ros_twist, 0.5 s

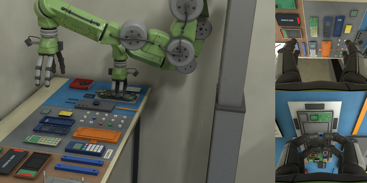R 386 -149 883, 0 0 -100, -1 100 0, 7, tips 18 -12 131, 18 12 131, -18 7 131, -18 -7 131. L 542 284 1110, 0 0 -100, 0 -100 0, 126, tips 18 74 147, 18 -74 147, -18 -74 147, -18 74 147. Base. Camera -27 1606 1616, 17 -92 -37, -98 -20 4

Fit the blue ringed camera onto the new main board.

right_twist: {linear: {x: 0.096, y: 0.015, z: 0.041}, angular: {x: 0.00, y: 0.00, z: -0.02}}
right_gripper: {position: 0.000}
right_thumb: {thumb_x: 0.000, thumb_y: 0.000, thumb_z: 0.000}
right_index: {index_x: 0.000, index_y: 0.000, index_z: 0.000}
right_middle: {middle_x: 0.000, middle_y: 0.000, middle_z: 0.000}
right_ring: {ring_x: 0.000, ring_y: 0.003, ring_z: 0.000}
left_twist: {linear: {x: 0.000, y: 0.000, z: 0.000}, angular: {x: 0.00, y: 0.00, z: 0.00}}
left_gripper: {position: 0.126}
left_thumb: {thumb_x: 0.000, thumb_y: 0.000, thumb_z: 0.000}
left_index: {index_x: 0.000, index_y: 0.000, index_z: 0.000}
left_middle: {middle_x: 0.000, middle_y: 0.000, middle_z: 0.000}
left_ring: {ring_x: 0.000, ring_y: 0.000, ring_z: 0.000}
cmd_vel: {linear: {x: 0.000, y: 0.000}, angular: {z: 0.000}}
